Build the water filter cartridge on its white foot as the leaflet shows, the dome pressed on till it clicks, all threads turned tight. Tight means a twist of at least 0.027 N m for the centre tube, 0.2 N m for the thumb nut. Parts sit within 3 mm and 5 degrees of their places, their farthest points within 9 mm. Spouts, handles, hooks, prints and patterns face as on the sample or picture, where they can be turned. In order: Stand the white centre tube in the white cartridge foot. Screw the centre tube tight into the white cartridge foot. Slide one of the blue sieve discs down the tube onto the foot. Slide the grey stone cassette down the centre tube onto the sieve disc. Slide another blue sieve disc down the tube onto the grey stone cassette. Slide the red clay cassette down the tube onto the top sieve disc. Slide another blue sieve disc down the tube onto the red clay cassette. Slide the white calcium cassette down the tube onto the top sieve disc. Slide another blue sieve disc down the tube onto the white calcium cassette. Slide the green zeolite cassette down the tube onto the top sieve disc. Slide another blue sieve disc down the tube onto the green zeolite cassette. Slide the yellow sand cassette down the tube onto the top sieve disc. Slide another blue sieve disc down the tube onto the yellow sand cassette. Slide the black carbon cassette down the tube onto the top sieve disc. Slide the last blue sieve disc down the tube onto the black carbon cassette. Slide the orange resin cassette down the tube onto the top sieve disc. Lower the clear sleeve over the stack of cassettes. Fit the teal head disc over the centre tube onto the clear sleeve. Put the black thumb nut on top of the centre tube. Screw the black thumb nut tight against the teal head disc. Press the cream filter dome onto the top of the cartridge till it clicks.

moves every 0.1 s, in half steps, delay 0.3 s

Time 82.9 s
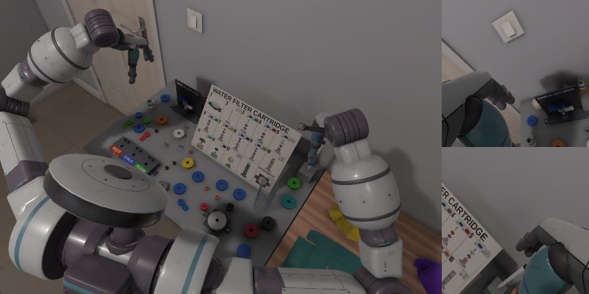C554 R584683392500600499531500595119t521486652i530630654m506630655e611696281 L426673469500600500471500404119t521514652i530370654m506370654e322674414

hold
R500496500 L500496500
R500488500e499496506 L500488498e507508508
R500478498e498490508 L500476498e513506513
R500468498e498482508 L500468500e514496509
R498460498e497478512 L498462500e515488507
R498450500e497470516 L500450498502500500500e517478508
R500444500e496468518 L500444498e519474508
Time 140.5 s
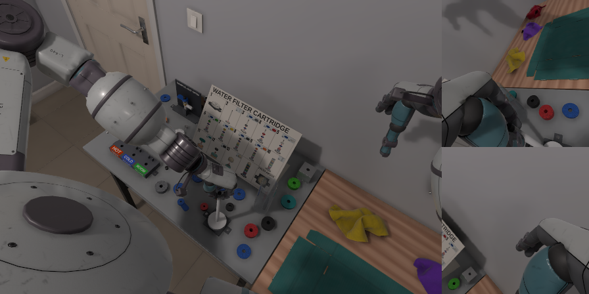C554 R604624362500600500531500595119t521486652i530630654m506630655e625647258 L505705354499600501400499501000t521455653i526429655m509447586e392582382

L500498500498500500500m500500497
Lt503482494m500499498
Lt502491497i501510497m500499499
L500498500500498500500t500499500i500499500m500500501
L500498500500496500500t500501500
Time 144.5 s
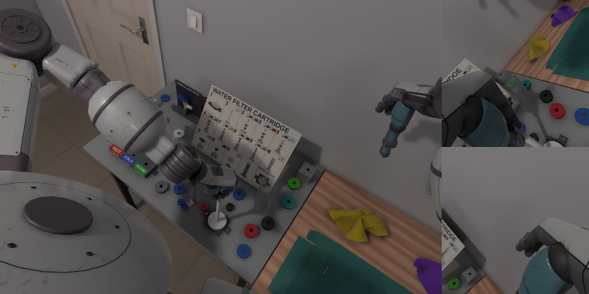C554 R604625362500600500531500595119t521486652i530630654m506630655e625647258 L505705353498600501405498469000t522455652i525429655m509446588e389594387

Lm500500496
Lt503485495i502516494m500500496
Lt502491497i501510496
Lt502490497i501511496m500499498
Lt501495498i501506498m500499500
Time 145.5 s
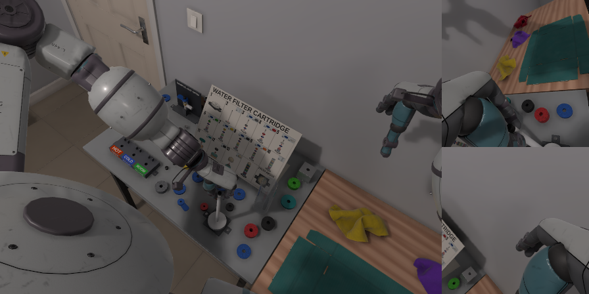C554 R604624362500600500531500595119t521486652i530630654m506630655e625647258 L506705353499600500400499503000t522457653i525429655m509445579e393581382

L500500498500468500500t500505500i499496500m500500501
L498502500502440500500t500505500i499493499m500501506e468590532
L496500501502418500500i499495499e495584532
L498498500502404498500t500501500i499498500m500500504e541562525
L504496499502396498500m500502505e584538520
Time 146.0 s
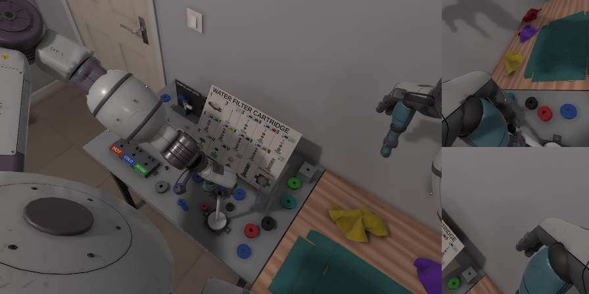C554 R604625362500600500531500595119t521486652i530630654m506630655e626647259 L506705353498600499401498484005t521460653i524425655m509445581e388593386

L503502495502392500500m500501505e619530516
L503502497503392503500
L502500498503392503500m500499502e635526503
L500500500503390503500m500499502e626528497
L500500498503390503500e612536494
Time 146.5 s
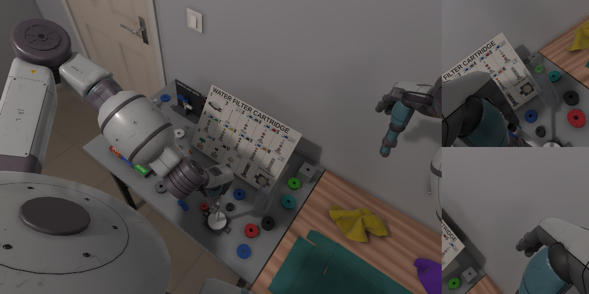C554 R604624362501600499531500595119t521486652i530630654m506630655e625647258 L505704353500600498444498417008t521463653i523421655m509448589e401603391

L501502496501398504500m500499502e594526490
L501502496501436504500
L502500498501476504500
L500500500502496502500
hold
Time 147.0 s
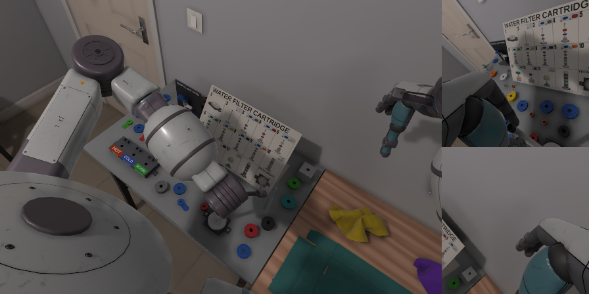C554 R604625362501600499531500595119t521486652i530630654m506630655e625647259 L505704353502600499537498407008t521463653i523422655m509447592e429612391

hold
L500500500500508500500t500499500i500502500
L500500500500522500500t500496500i500505500e490482498
L500500500500556500500
L500500502500590500500t500496500i501506500e434462504
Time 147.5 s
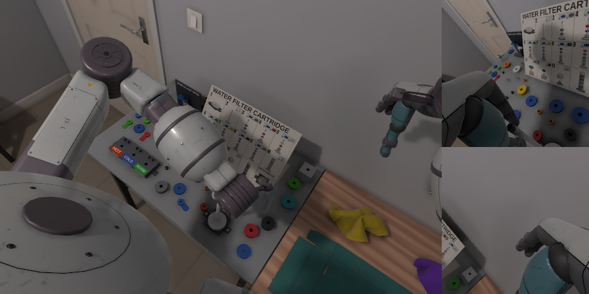C554 R604624362501600500531500595119t521486652i530630654m506630655e625647259 L505704353500600500547500412009t521463653i523422655m509446593e432612390

L496500501498606500500t500497500i501506500e403462505
L496498501498610500500t500497500i501506500e383466503
L498498500498612498500t500501500i500502499e365474501
L500500500498612498500t500494498i501509497m500500498e364480495
L498500500497610497500t501486496i502516494m500501496e372480486
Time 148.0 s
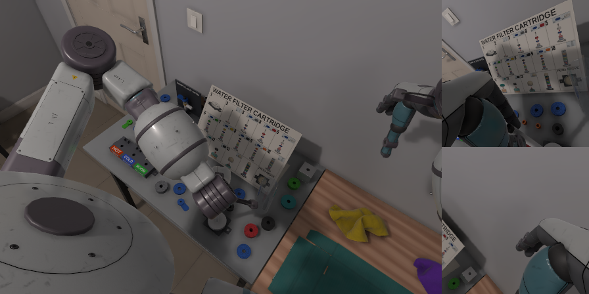C554 R604625362500600500531500595119t521486652i530630654m506630655e625647258 L505705353499600500491500400001t521458653i524428655m509446593e420604391

L500498500497606497500t502481494i504521492
L498498500497596497500m500500496e438454476
L498498498497584497500i504521492m500500496
L500498500496572499500m500500496e527400463
L502496502496546499500m500500496
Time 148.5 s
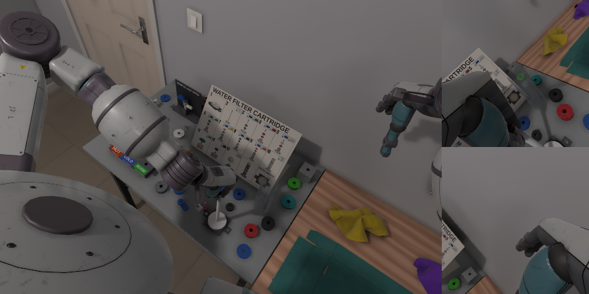C554 R604624362500600500531500595119t521486652i530630654m506630655e625647258 L505705354497600501411498454000t521456653i524429655m509447590e391597388

Lt504483494m500500496
L498496500
Lt505482494m500500497
Lt504486496i501515495
L500496500500498500500t501496499i500506498m500499500
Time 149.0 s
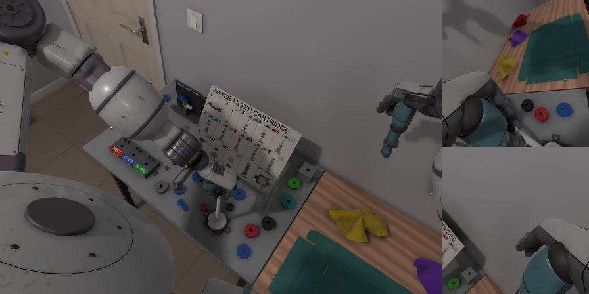C554 R605625362500600500531500595119t521486652i530630654m506630655e625647259 L506705353498600501400498504000t520456653i526430655m509446583e394580382

L500496500500496500500t499501500i500501500m500500502
L498498500500494500500i501500500
L498498500500494500500t500501500i501500500
L498500500500490500500i500500499
L500500498500480500500t500503500i500498499
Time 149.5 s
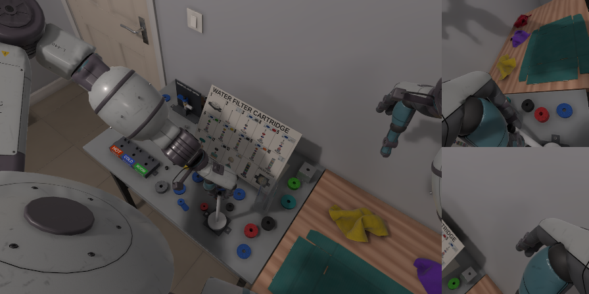C554 R604625362500600500531500595119t521486652i530630654m506630655e625647259 L506705353499600500400499502000t520457653i525429656m509446582e393581382

L498502498500454500500t501505500i499493499m500500503e474570527
L498500500502428500500t501505500i498493499m500500506
L498500502502410500500i498496500m500500507e516574530
L500498500502400500500t501500500m500499506e567550523
L502500498502394500500m500500503e602532518
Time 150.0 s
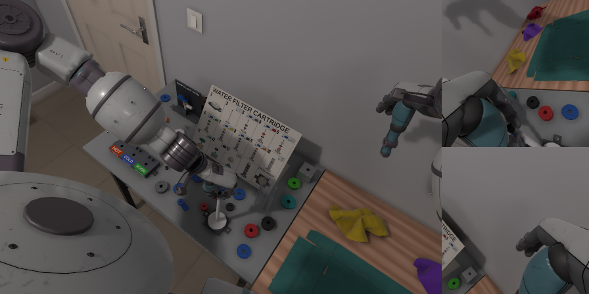C554 R604625362500600500531500595119t521486652i530630654m506630655e625647259 L505705353498600500401498483004t520460653i526425655m509446583e388590385

L503502497504392501500m499499503e626526513
L502500498504390501500e636524505
L502500498503390503500
L501502496501392504500e620538496
L500500498501392504500
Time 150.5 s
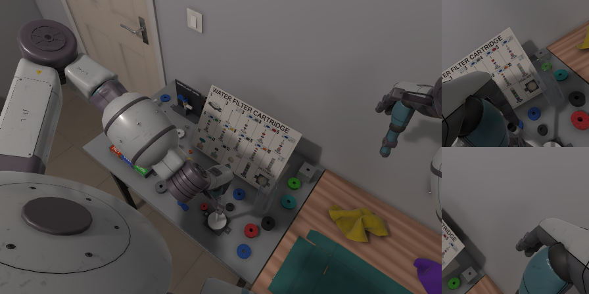C554 R604624362501600499531500595119t521486652i530630654m506630655e625647259 L505704353500600498452498412008t521462653i524421655m509446591e404604391

L501500496503414505500e573532494
L501502496503456505500
hold
hold
hold
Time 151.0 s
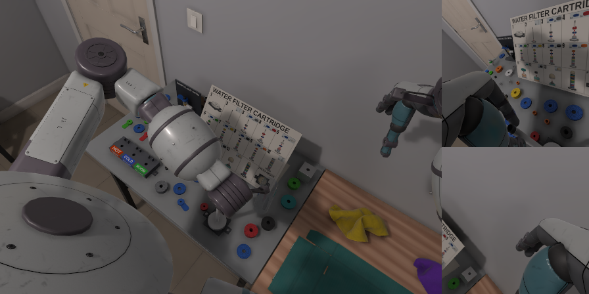C554 R604625362501600499531500595119t521486652i530630654m506630655e625647258 L505704353501600499542498409008t521462653i524421655m508445593e429614391

hold
L500502500500508500500i500502500
L500502500498522500500t500496500i500505500
L500500500498556500500i500505500
L498498502500590500500i500505500e431460505
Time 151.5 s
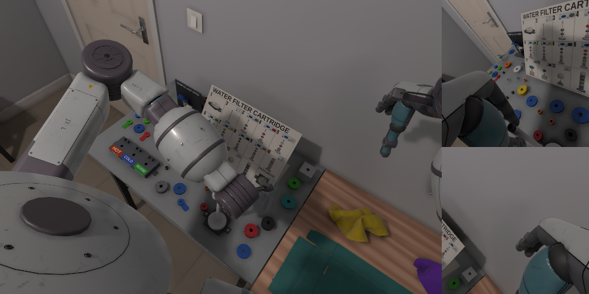C554 R604624362501600500531500595119t521486652i530630654m506630655e625647258 L505704353500600500547500412008t521462653i524421655m508445593e432614390

L496498501500606498500t500497500i501506500e405454504
L498498502498610498500t500497500i501506500
L500498502498612498500t500497500i500501499e365472499
L500500500498612498500i501506498
L500500500498610498500t501491497i502512496m501500497e374476487
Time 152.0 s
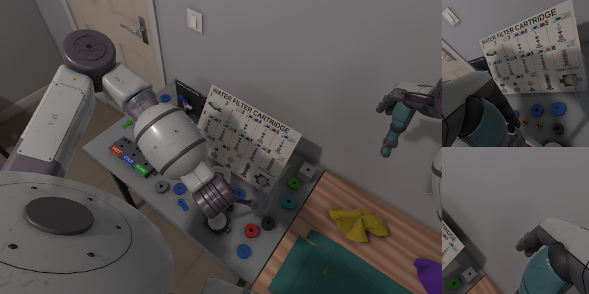C554 R604625362500600500531500595119t521486652i530630654m506630655e625647258 L505705353499600500491500400002t521458653i524427655m508445593e420607391

L500500502497606497500t502484494i503520493m501501496
L500500500497598497500t503482493i504522492e436448476
L498500498497586497500m500500496
L500498500496572499500t502483494m500500496
L500498500496544499500m500500496
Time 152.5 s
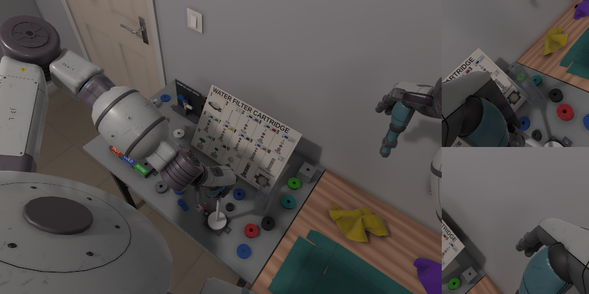C554 R604625362500600500531500595119t521486652i530630654m506630655e625648259 L505705354498600501411498454000t521456653i524429655m509446590e390600389

Lm500500496
hold
L498498502t504482494m500500496
Lt503487496i501514495m500500498
L500498500500498500500t501496499i500504499m500500501
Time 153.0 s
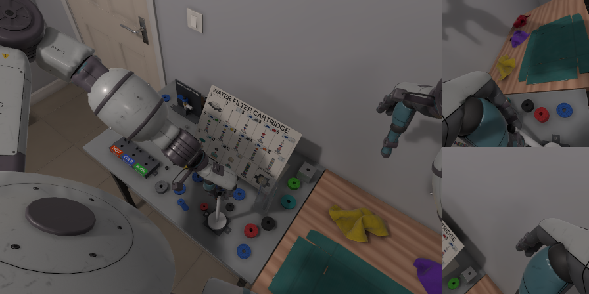C554 R605625362500600500531500595119t521486652i530630654m506630655e625647259 L506705353499600501400499504000t520456652i526430655m509446584e391583383

L500498500500496500500t500501500i501500500
L498498500500494500500i501500500
L498498500500494500500t500501500i500499500
L500500500500488500500
L500500500500478502500t500503500i500498499
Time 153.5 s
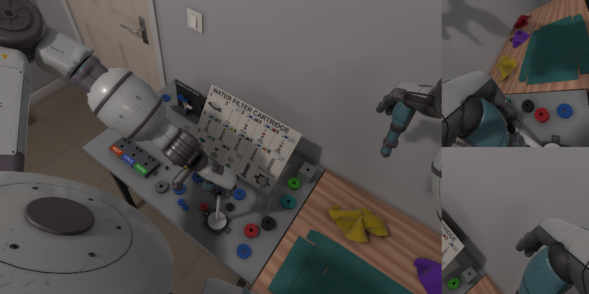C554 R604625362500600500531500595119t521486652i530630654m506630655e625647259 L506705353499600500400499503000t520457653i525429655m509446583e391584383

Re500500498 L498502500500450502500t501506500i499493499m500500503e481564520
L498500500502424500500i498492499m500500506
L498500500502406498500t501503500i498495499m500500507e533572526
L500500500502396500500t501500500i499499500m500500503
L502500498502392500500m500500503e613530517
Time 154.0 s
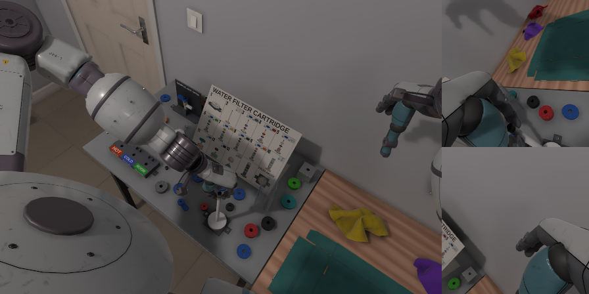C554 R604624362500600500531500595119t521486652i530630654m506630655e625647259 L505705353498600499402498482005t520461653i525425655m509446584e387593386

L503500497504390501500t500499501m500500503
L502500498503390503500e636524505
L500500498503392503500i500501500e631528498
L500500498503392505500e618536495
L501500496501392504500e600534491
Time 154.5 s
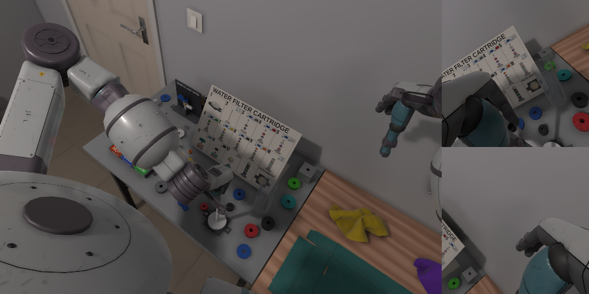C554 R604624362501600499531500595119t521486652i530630654m506630655e625647259 L505704353500600498456498410009t521463653i523421655m509446591e405607392

L501502496501422504500e572510489
hold
L500500498502492502500
hold
hold
